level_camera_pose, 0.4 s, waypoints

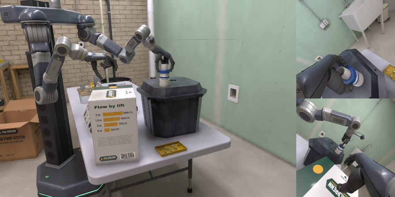R -209 172 1077, 39 91 17, 83 -42 36, 67, tips 15 6 125, 24 88 125, 7 87 125, -10 40 66, -21 39 59. L 86 194 1241, 1 100 0, -98 1 -19, 57, tips 15 -10 124, 24 -82 125, 6 -83 125, -10 -40 65, -21 -39 59. Base. Camera 1107, -1 28 96, 100 4 0
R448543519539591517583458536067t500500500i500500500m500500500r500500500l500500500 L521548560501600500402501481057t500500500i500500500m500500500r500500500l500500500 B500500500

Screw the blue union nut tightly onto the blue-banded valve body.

Rt501499499i500500501m499500500 L521549560501600500403501476040t501493500i499504500m500503500r500500497l500500497
